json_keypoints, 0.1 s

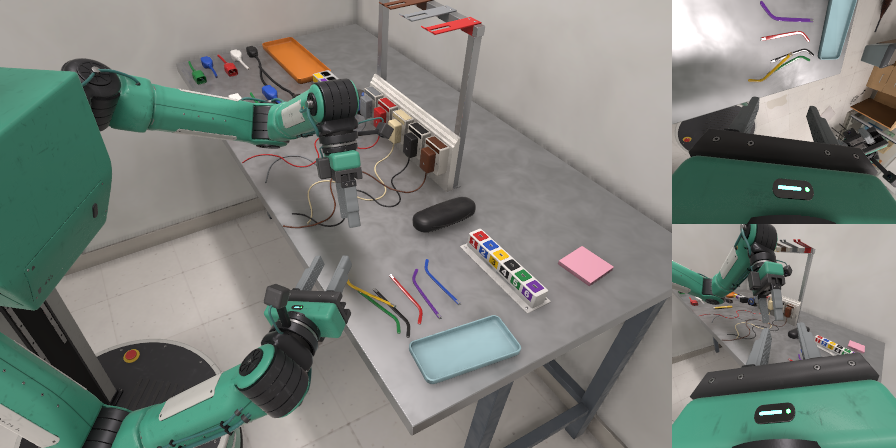R 601 -11 208, 18 98 4, 93 -18 33, 39. L 603 156 168, 20 -43 -88, 33 -82 47, 71. Camera 724 -546 783, -15 73 -67, 98 18 -3
{"right": {"points": [579.4, -129.1, 204.3, 573.5, -5.8, 198.8, 628.2, -16.4, 218.1]}, "left": {"points": [578.8, 207.5, 273.5, 617.5, 118.6, 189.4, 587.8, 193.2, 146.3]}}

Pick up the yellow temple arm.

{"right": {"points": [579.4, -129.5, 204.3, 573.6, -6.2, 198.8, 628.3, -16.8, 218.2]}, "left": {"points": [571.9, 198.6, 261.6, 609.7, 112.0, 174.7, 593.2, 192.4, 135.1]}}
